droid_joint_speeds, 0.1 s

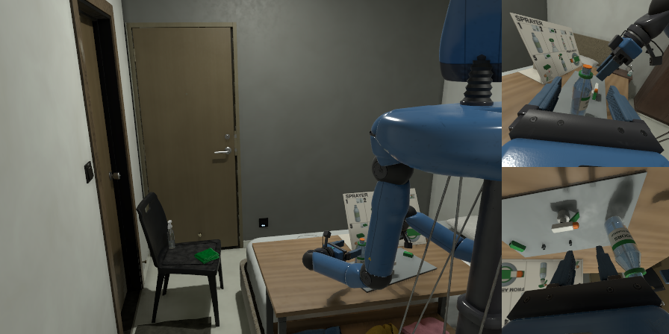R joints -25 -6 114 -6 -83 13, 462 -64 946, 44 8 -89, -20 98 -1, 40. L joints 17 -2 81 86 -88 80, 468 104 972, 32 -95 -7, -95 -32 1, 85. Torso joints 782. Base. Camera -789 864 1735, 93 -24 -27, -26 -97 -2

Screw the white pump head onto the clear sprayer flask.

[0.23, 0.25, -0.26, 0.23, -0.49, 1.47, 0.57, 0.00, 0.00, 0.00, 0.00, 0.00, 0.00, 0.10, 0.000, 0.000, 0.000, 0.00]
